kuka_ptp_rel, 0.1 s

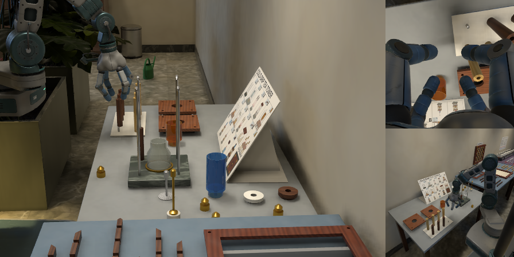R joints 38 -64 4 136 2 32 -17, 465 21 898, 14 3 -99, 73 67 12, 56, tips 0 -38 158, 37 0 157, 0 37 158, -37 0 157. Torso joints 580. Base. Camera 797 -1820 1459, -3 94 -35, 100 3 0

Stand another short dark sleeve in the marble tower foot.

PTP_REL {A1 -3.69, A2 0.64, A3 2.27, A4 -2.13, A5 -0.28, A6 2.10, A7 4.74}
GRIP(55.7)
